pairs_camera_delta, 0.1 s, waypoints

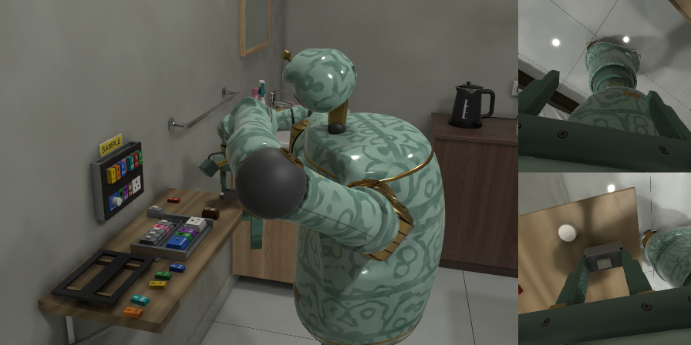R -91 54 1772, -1 94 34, 97 10 -23, 41. L -14 106 1029, -2 94 34, -15 -34 93, 110. Base. Camera 1567, 2 -94 -35

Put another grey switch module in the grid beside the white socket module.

R: position x=-36 y=-20 z=-53 rotation rx=+0.1 ry=+0.0 rz=+0.0 grip=-11 | L: position x=+0 y=+0 z=+0 | base forward=+0 left=+0 turn_left=+0.0
